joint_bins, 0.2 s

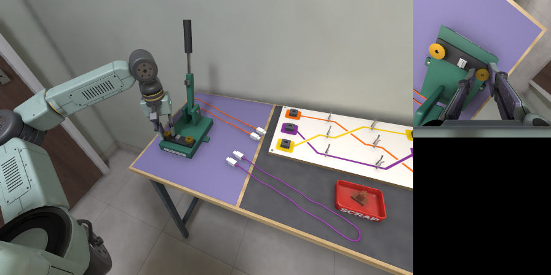R joints -56 104 75 111 71 99 106, 661 -19 864, 0 0 -100, -26 96 0, 26. Torso joints 530. Camera 203 -301 1328, 67 21 -71, 18 -98 -11

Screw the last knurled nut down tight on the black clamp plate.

128 126 127 128 129 130 209 0 128
